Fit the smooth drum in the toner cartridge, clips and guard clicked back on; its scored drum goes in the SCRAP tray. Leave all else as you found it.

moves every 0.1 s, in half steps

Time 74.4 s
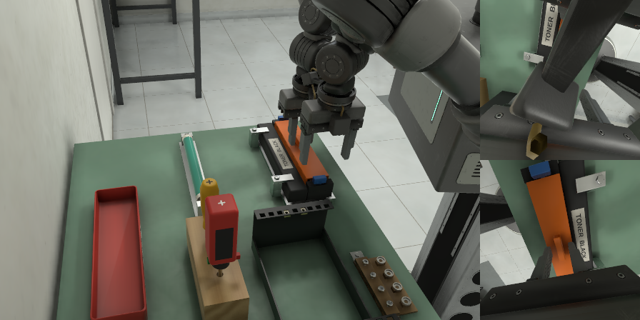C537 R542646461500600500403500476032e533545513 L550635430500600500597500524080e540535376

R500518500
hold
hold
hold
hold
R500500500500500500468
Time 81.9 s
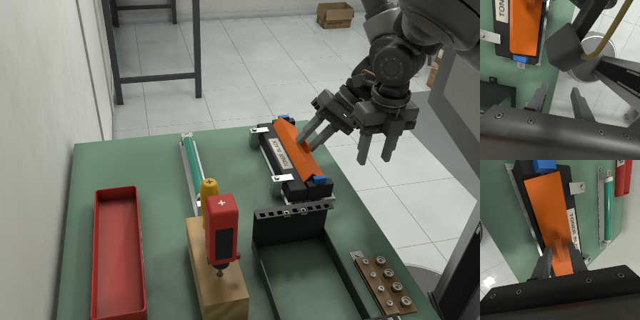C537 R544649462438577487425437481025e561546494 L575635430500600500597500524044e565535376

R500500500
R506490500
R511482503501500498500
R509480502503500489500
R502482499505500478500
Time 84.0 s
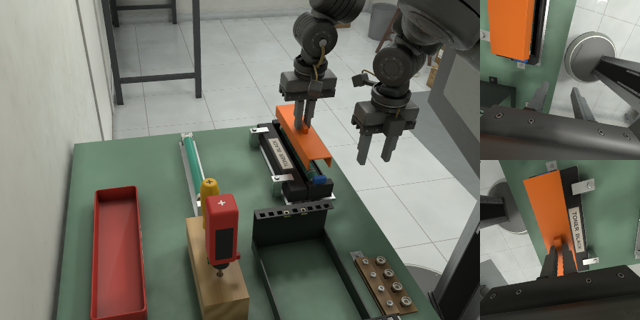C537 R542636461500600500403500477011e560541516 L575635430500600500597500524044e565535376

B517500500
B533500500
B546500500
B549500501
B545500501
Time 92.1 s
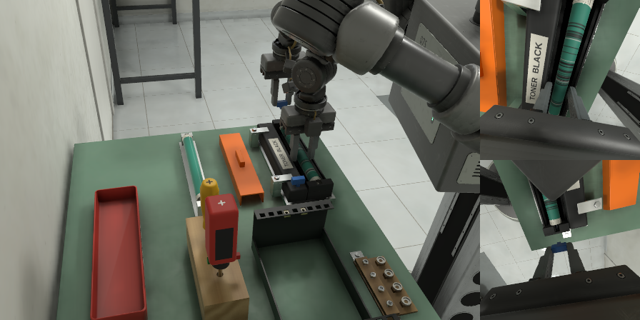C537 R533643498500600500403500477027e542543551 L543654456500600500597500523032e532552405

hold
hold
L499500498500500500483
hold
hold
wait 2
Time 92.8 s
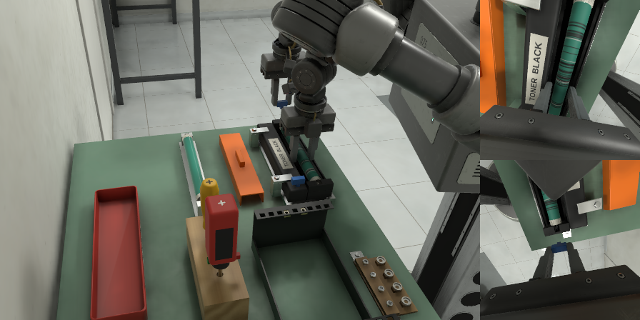C537 R533643498500600500403500477027e542543551 L543655456500600500597500523028e531552405

hold
hold
hold
L500490500
L500474500500500500490
L500450500
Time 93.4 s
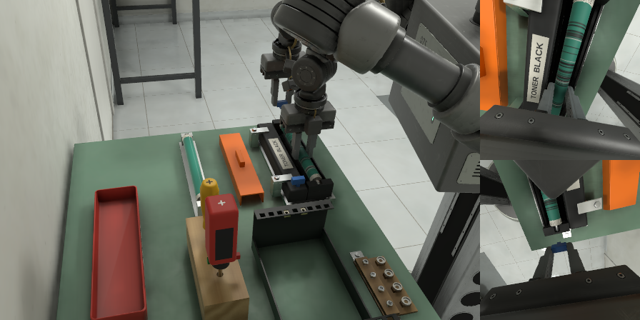C537 R533643498500600500403500477027e542543551 L543652456500600500597500523023e532551404

L502430499
L485420491
L454426475499500504500
L423444458500500506500e517462446
R500500500 L402468449500500506500e509478446
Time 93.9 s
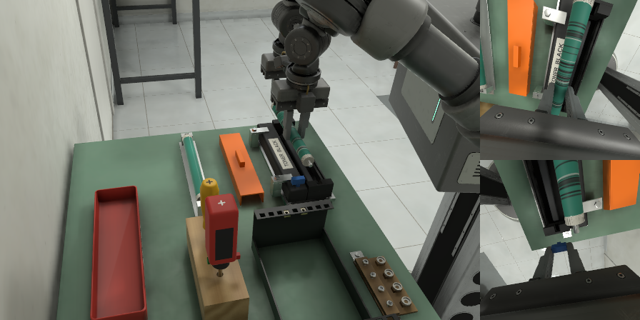C537 R534643498500600500403500477027e542543551 L536637452498600499597502523023e536540396

L394486443498500507500
L392498442498500507500
L392500442498500509500
L390502442498500509500
L390502442498500509500e494508477
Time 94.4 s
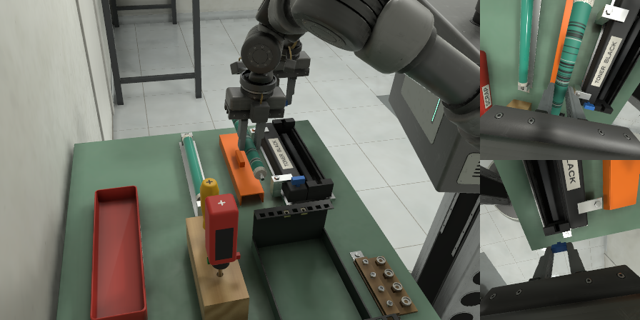C537 R533643498500600500403500477027e542543551 L509636437492600498597508523023e535541385

L389502440498500509500
L392500442499500511500
L392500442497500511500
L390500442496500509500
L390502444498500509500
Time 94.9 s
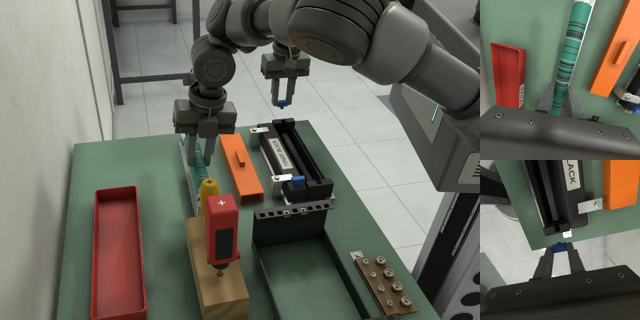C537 R534643498500600500403500477027e542543551 L486636424486599496596514523023e533545382

L390502444498500509500e479540499
L392502443498500509500e476550502
L390502442498500509500e474556513
L390504444498500509500e474560527
L398516448498500509500e472570536
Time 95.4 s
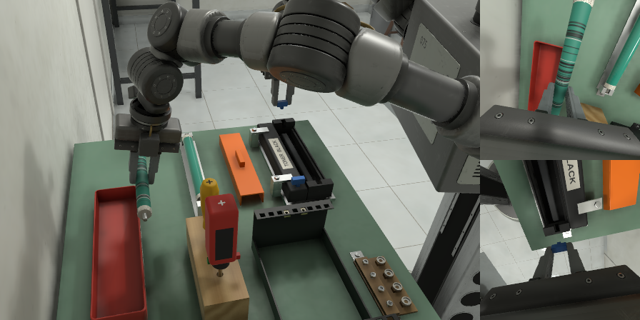C537 R533643498500600500403500477027e542543551 L458636409480598495595520522023e528556384

L410536455498500509500e472580543
L433550466498500507500e478578535
L464552482e484564519
L489540497
L499520502
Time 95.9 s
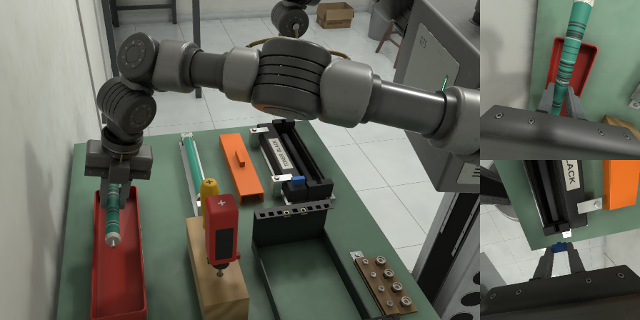C537 R533643498500600500403500477027e542543551 L447646403477597494595524522023e523571390

L501506502
hold
hold
L506500482
L510500460
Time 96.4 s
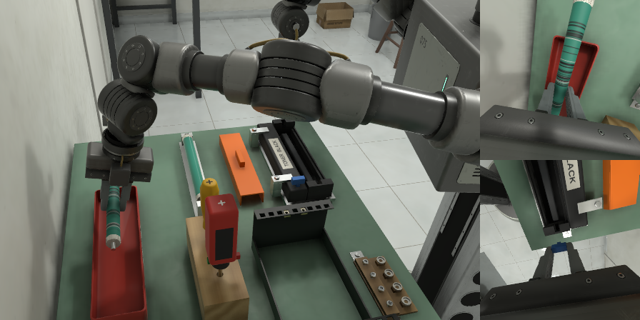C537 R533643498500600500403500477027e542543551 L447647402477597494595524522023e523572390

L515500432501498502500
L519502416
L519504414
L517510429
L510526458
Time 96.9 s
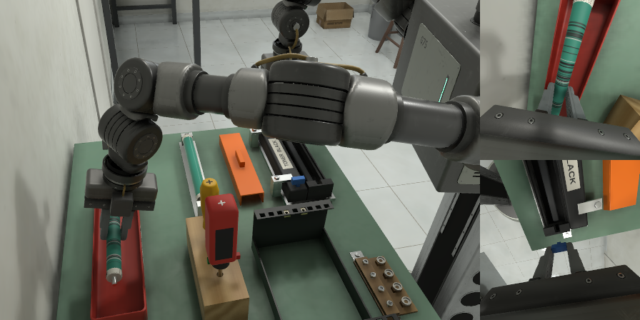C537 R534643498500600500403500477027e542543551 L451648384476597494594525523023e525569370

L506540482
L501546498
L500542500
L500534500
L500526500
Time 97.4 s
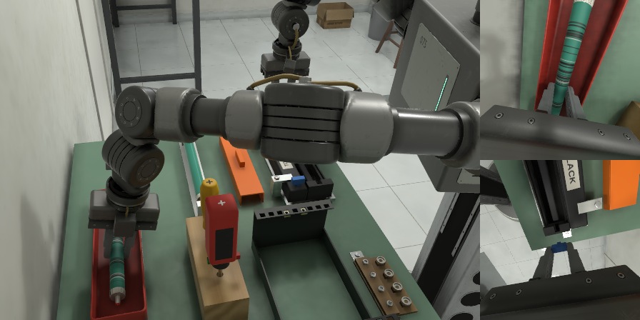C537 R533643498500600500403500477027e542543551 L451658383476597494594525523023e524575367

L500514500
hold
hold
hold
L501502502499500498510
L501502502499500498509
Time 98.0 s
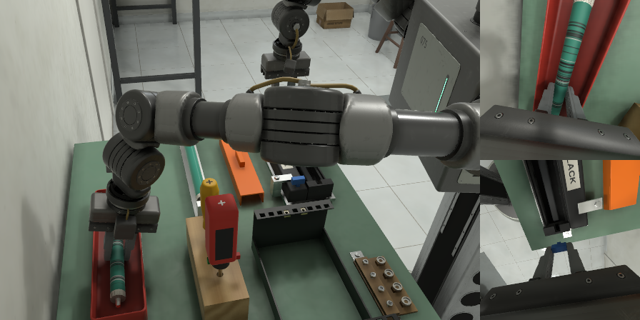C537 R534643498500600500403500477027e542543551 L451659383476597494594525523023e524576367

hold
hold
L500488500
L502468499
L502438501
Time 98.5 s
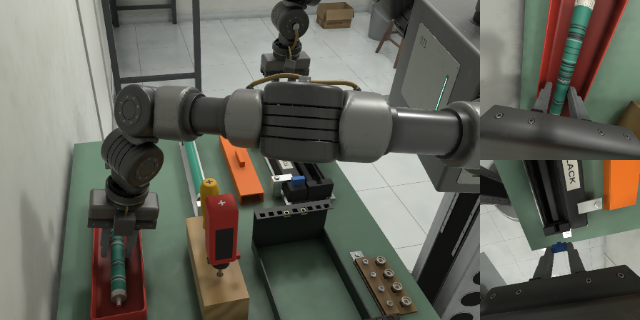C537 R533643498500600500403500477027e542543551 L451656383476597494594524523032e524575368

L506416507e513444503
L517410526501500498500e514436513
L537424554502500491500
L554452579503500487500
L562474593503500487500
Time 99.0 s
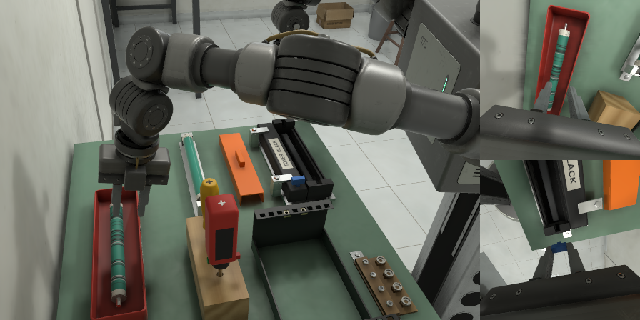C537 R534643498500600500403500477027e542543551 L459639394481598495595519523032e527562371

L563490597503500487500e505476534
L566496601503500487500e505474542
L567500598502500485500e504480547
L568500600504500484500e502484549
L566502601505500486500e503484551
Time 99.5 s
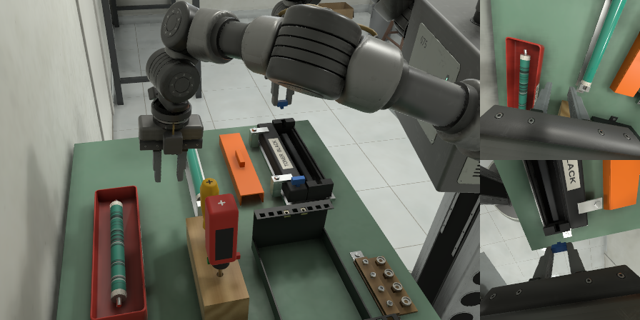C537 R533643498500600500403500477027e542543551 L474638417492600498597508524032e527557381

L565506597505500486500e502490549
L557518584503502489500
L544528567503500489500
L530538544
L516542521
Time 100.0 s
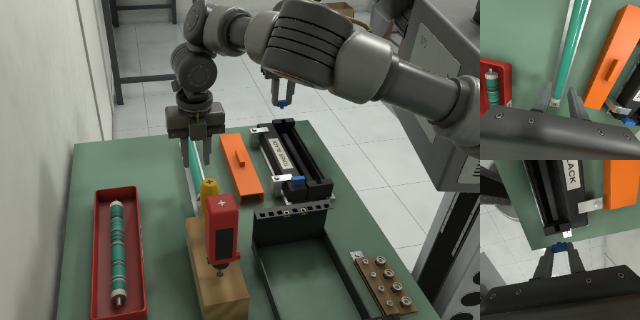C537 R533643498500600500403500477027e542543551 L484644434500600500597500524032e527559390

L506534507
hold
hold
hold
L498518499500502500506
L497536497
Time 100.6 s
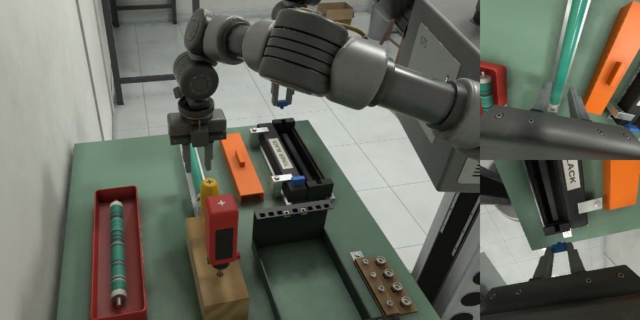C537 R534643498500600500403500477027e542543551 L485648434500600500597500523034e526562390

L497546497
L498540499
L500526500
L502510501500500500500
hold
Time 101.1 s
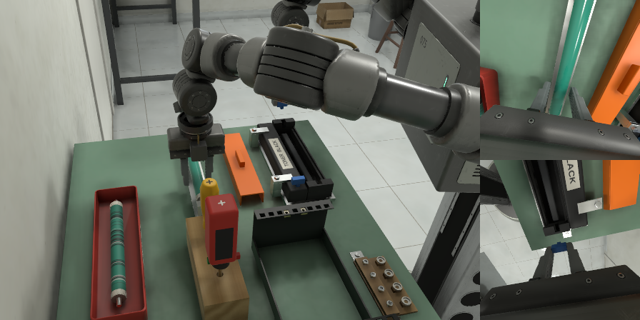C537 R533643498500600500403500477027e542543551 L484656434500600500597500523038e524567390

L500500500
hold
hold
hold
L502498499500500500477
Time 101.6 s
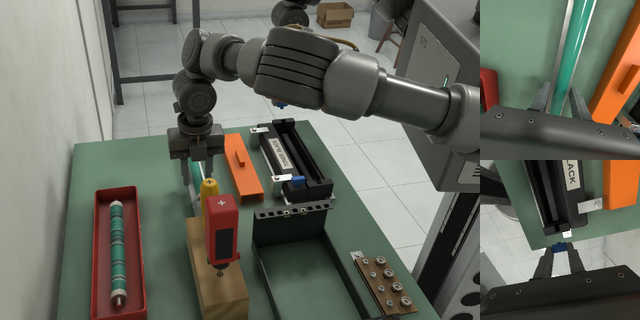C537 R533643498500600500403500477027e542543551 L484656434500600500597500523038e524567390

hold
hold
L500500500
L500490500
L500472500
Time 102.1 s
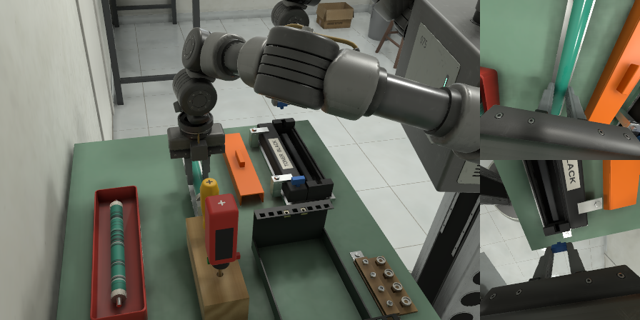C537 R533643498500600500403500477027e542543551 L484655434500600500597500523023e524567390

L504446499
L512422499
L539422498e524432479
L579444494e526432456
L613472491e522448441
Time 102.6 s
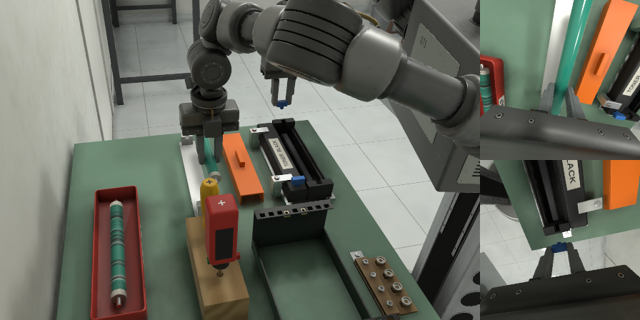C537 R533643498500600500403500477027e542543551 L494641433499600500597501523023e528555386

L628490493e515472438
L629498501e509486456
L628502514e507490480
L625500529e504490507
L623500544e502490531
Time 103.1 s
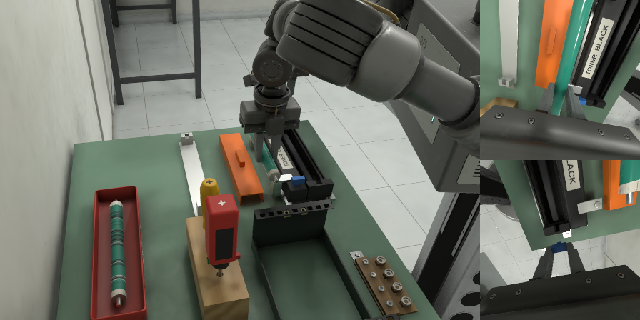C537 R533643498500600500403500477027e542543551 L523640436499600500597501523023e531550378

L618502554e501492551
L611504560
L590512553
L564524539
L539536523
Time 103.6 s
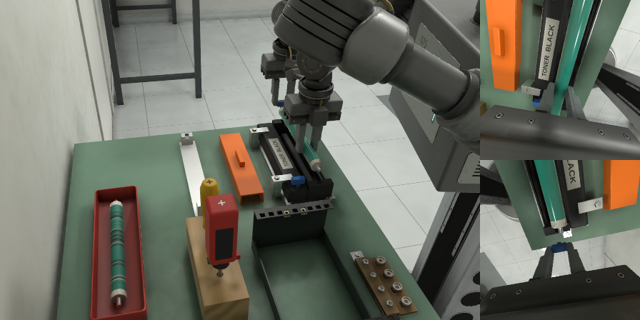C537 R534643498500600500403500477027e542543551 L544643448500600499597500523023e531550392

L517542510
L505534503
L502520499
hold
hold
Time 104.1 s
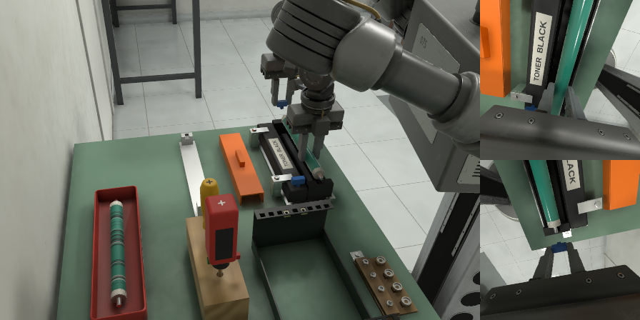C537 R533643498500600500403500477027e542543551 L546649448500600500597500523023e529555395

hold
hold
L496502501500498500500
L494506500
L496514499
L498520501
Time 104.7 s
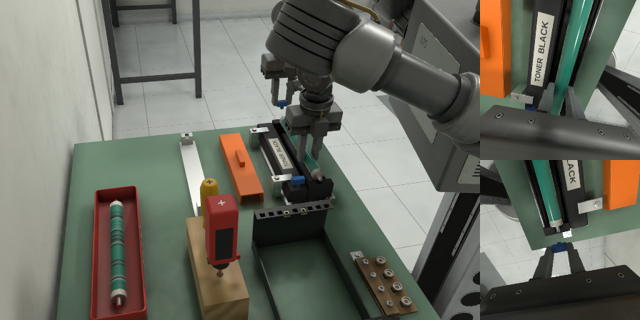C537 R534643498500600500403500477027e542543551 L545650448500600500597500524023e528556395

L500522500
L500522500
L499520498
L500516500
L500510500
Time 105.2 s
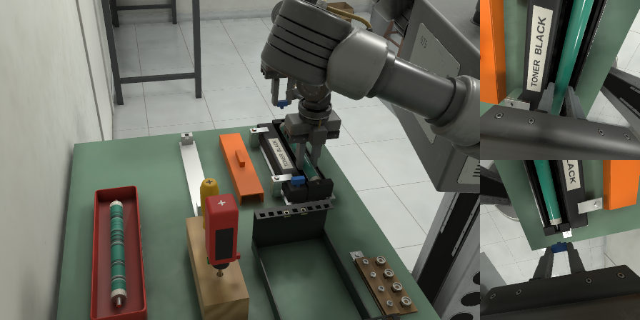C537 R534643498500600500403500477027e542543551 L545655448500600500597500523023e527560396

L500504500
hold
hold
L500504500500500500510
L500504500500500500506
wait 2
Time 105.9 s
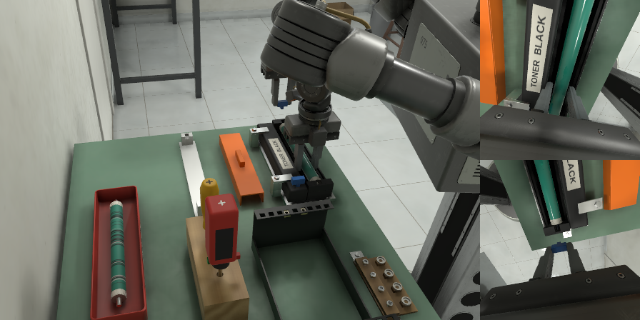C537 R534643498500600500403500477027e542543551 L545655448500600500597500523029e527560396

R503500489 L500486500
R508504469 L500462500e512464491
R510514460 L497436488
R508522467 L491424465
R504522482 L481438437
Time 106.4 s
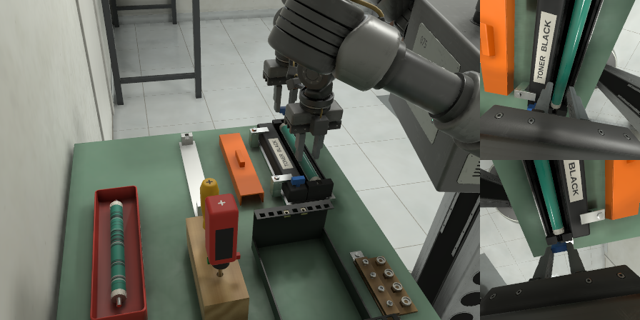C537 R535644493500600501403500477027e539544545 L545648447500600500597500523029e530552392

R502514493 L470466411
L469494407
L476510426
L486514456
L495508481
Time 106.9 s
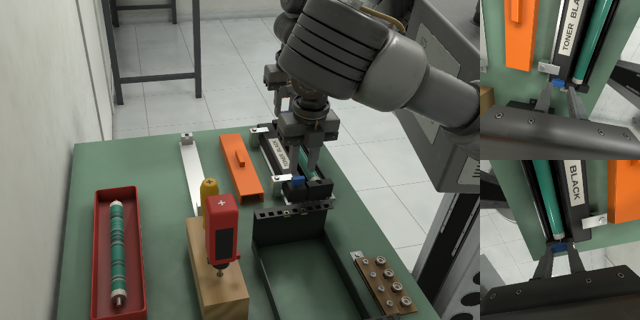C537 R535647492500600500403500477027e538545544 L539643429500600500597500523029e531551372

L499502496
hold
hold
R498500499 L500500500500500500515
R496502499 L500500500
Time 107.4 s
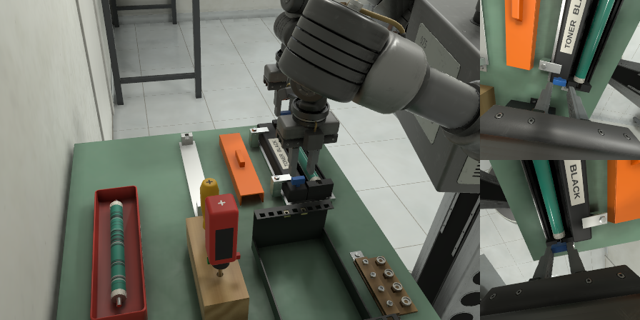C537 R535647492500600500403500477027e538545544 L539643428500600500597500523030e531552372

R496508499
R498514501
R500516500
R502516499 L500502500
R502518499 L498514499
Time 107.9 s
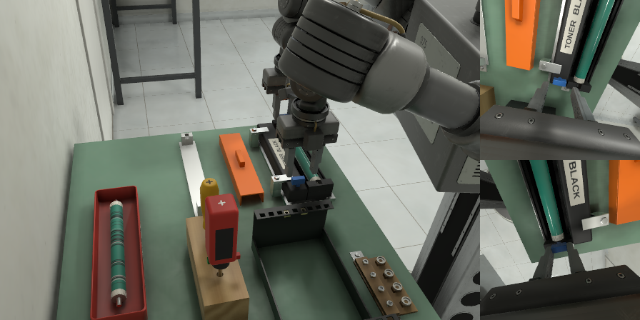C537 R535650492500600500403500477027e536547544 L539643428500600500597500523044e531552372

R500520500 L496528499e491516504
R500524500 L496536499e489522507
R500528500 L498534501
R500530500 L498522501
R500526500
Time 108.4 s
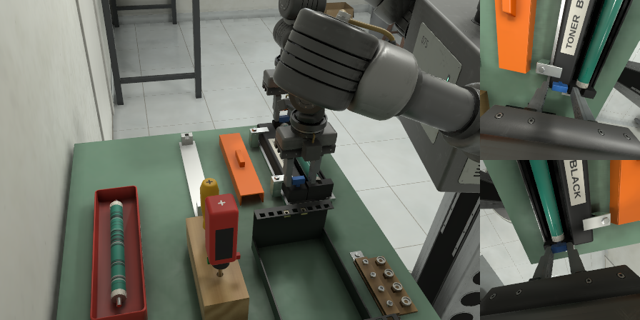C537 R535650492499600500403499477027e536548544 L539650428500600500597500523044e529556373

R500518500
R500508500 L496500501
R500500500
R500496500
R500494500
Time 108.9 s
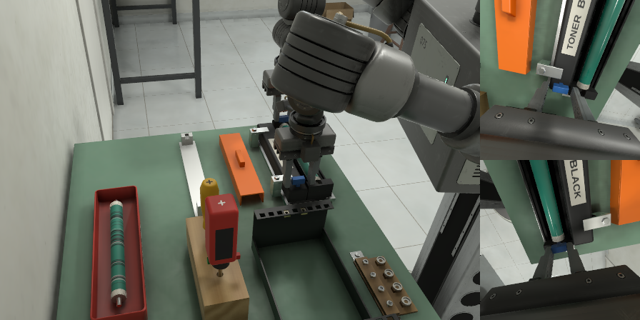C537 R535650492500600500403500477027e536548544 L538650428500600500597500523044e529556373

hold
hold
R500494500500500500510 L500500500500500500460
L500500500500500500460
L502500499500500500460
L502500499500500500471
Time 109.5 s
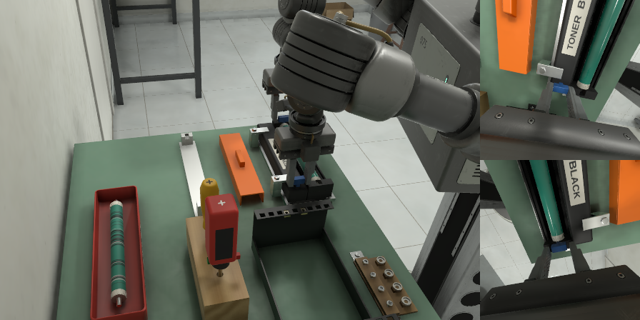C537 R535649492500600500403500477037e536548544 L538650428500600500597500523027e529556373

R500496500 L502498499
R499480498e511480501 L504482501
R495462495e519468501 L513468501
R474456474e512468482 L540468504
R450466451e498482459 L566484506
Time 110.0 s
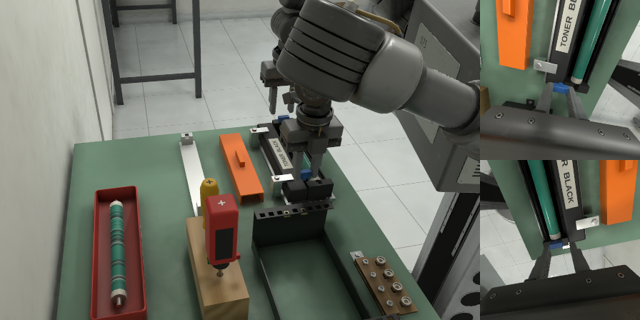C537 R533644490500600500403500477037e539543544 L541646428500600500597500523027e530552373

R426482432e481498435 L562504507
R414496425e476508424 L542514503
R413502421e474514418 L519512501
R416504423e478518415 L508506500
R423506427e479520419
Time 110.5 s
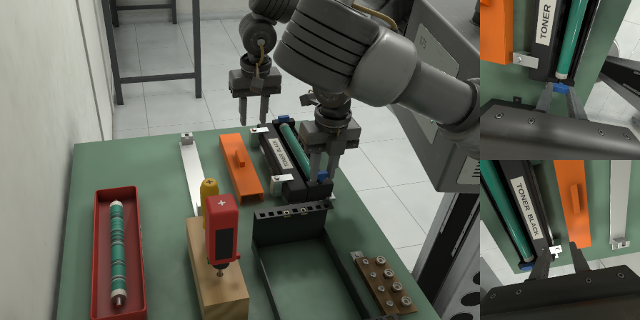C537 R513642472501600501403501477037e534545526 L550647429500600500597500523027e530552377

R431512435
R452522457
R474530478
R492524494
hold
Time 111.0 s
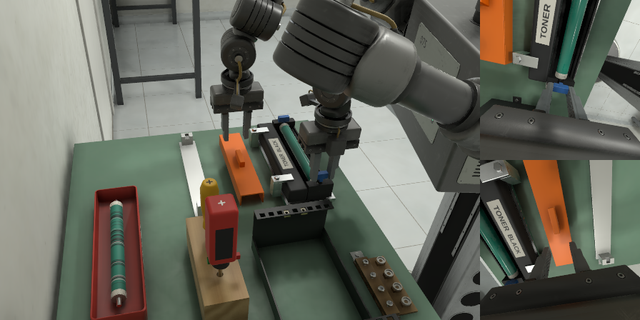C537 R504647464500600500403500477037e530550514 L550647429500600500597500523027e530552378

hold
hold
hold
R504504482 L498502501
R507506465 L497504503
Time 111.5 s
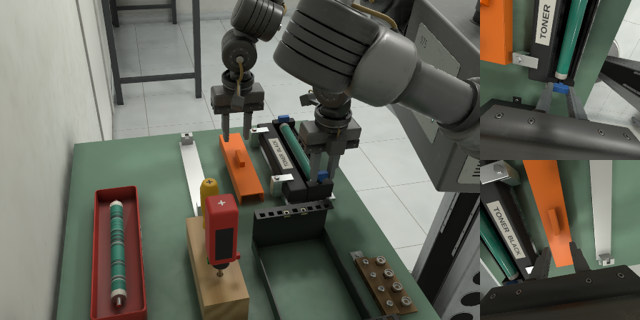C537 R505647463500600500403500477037e530550514 L550647429500600500597500523027e530552377

R512512445 L496508501
R513514441 L498512499
R513520453 L499516498
R507522473498500501500 L500516500
R501524489 L501518502
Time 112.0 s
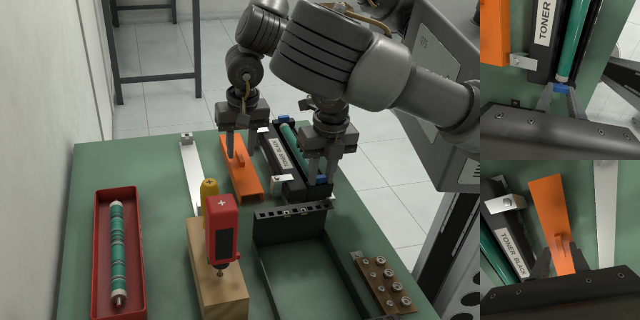C537 R507651452500600500403500477037e529554505 L550650429500600500597500523027e529555378

R499524498 L500520500
R500518500 L500526500
L500530500
hold
hold
L500518500
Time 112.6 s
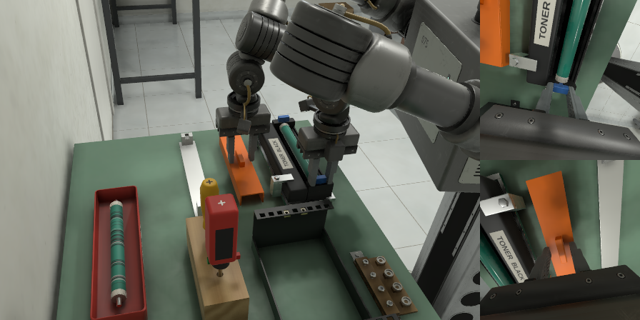C537 R508654452500600500403500477037e528557505 L550650430499600500597501523027e528555378

L500510500
L500502500
L500498500500500500500
L500496500
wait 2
R500500500500500500463 L500496500500500500540
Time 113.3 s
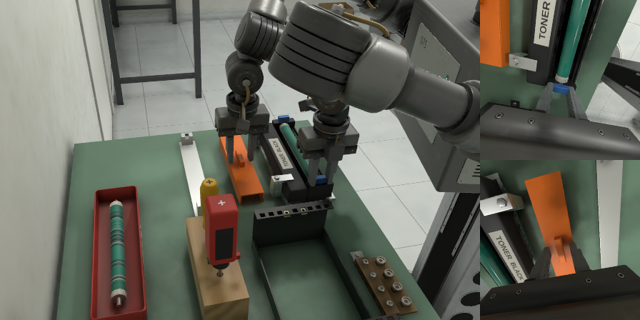C537 R507654452500600500403500477037e528557505 L550650430500600500597500523027e528555378

L500496500500500500540
L500496500500500500540
L500496500500500500540
L500500500500500500532
hold
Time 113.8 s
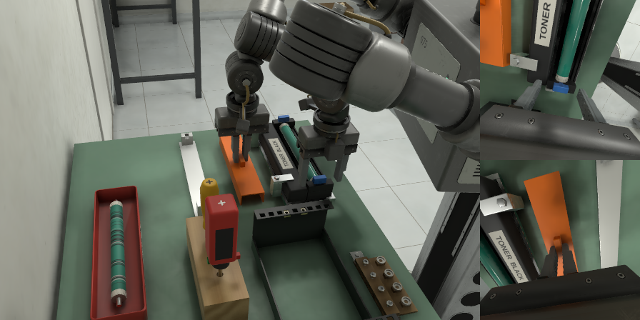C537 R507654452500600500403500477011e528557505 L549650430500600500597500523077e529555378

hold
hold
R500488500e507486496 L502492499
R500468500 L502476499
R506440500 L502458499
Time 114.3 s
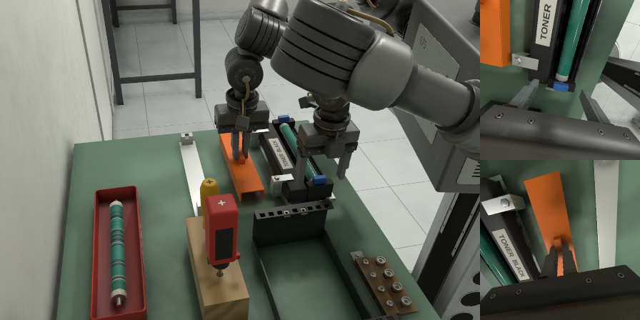C537 R507651452500600500403500477011e529554504 L549647429500600500597500523080e529554378

R515416502 L504442501
R542422510 L504442501
R575452518 L502450501e524456488
R602484525 L502468499e518470491
R613498528
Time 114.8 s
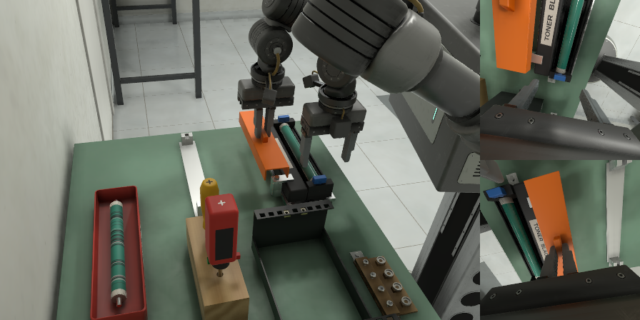C537 R522639456499600499403499477011e534544511 L550636429500600500597500523080e535544374

R613502528e511482528 L500496500499500498500
R606502526501500498500 L500500500
R586508521
R557516514
R531518506
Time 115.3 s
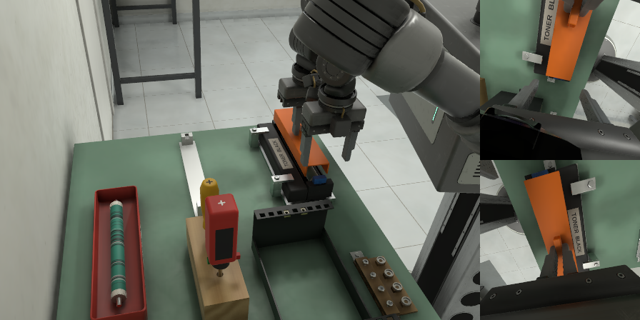C537 R542640461500600500403500477011e535542516 L550636429500600500597500523080e535544374

hold
hold
hold
hold
hold
hold
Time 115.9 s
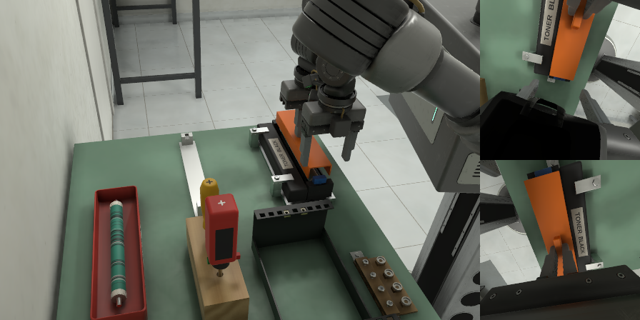C537 R543641461500600500403500477011e535542515 L550636429500600500597500523080e535544374

R498506501
R498510501499500502500
R498516501
R500516500
R500516500
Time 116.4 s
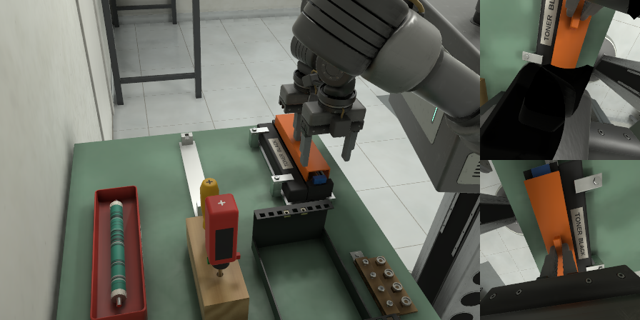C537 R542644461499600499403499477011e534544515 L550636429500600500597500523080e535544374

R500514500
R498510499
R496508499
R496508499
R496508499
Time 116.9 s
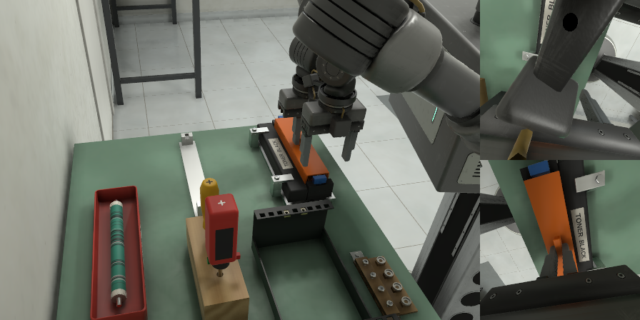C537 R542647461500600500403500477011e532546514 L550636429500600500597500523080e535544374

R498510499
R498510499
hold
R498504501
hold
hold
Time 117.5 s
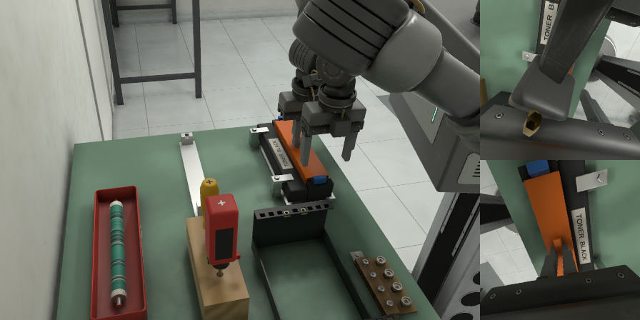C537 R542648461500600500403500477011e532548514 L550636429500600500597500523080e535544374

R498510501
R500518500
R500524500
R500530500
hold
hold
